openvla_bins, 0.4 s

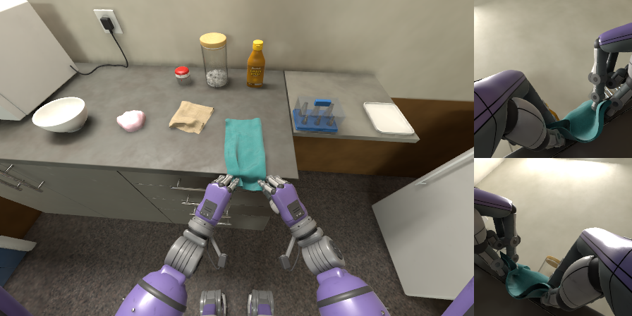R 73 76 506, -46 -36 81, -23 -83 -50, 0, tips 15 38 126, 17 51 126, 7 44 70, -10 40 63. L -5 71 509, 41 -38 83, -20 85 49, 0, tips 15 -38 126, 17 -52 126, 6 -44 68, -10 -40 61. Base. Head 0 54. Camera 1349, 0 -58 -81

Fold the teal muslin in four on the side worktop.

129 118 116 116 128 128 0 128 128 128 128 128 128 128 128 125 128 128 126 125 118 117 118 128 128 0 128 128 128 128 128 128 128 128 125 128 127 126 128 128 128 128 128
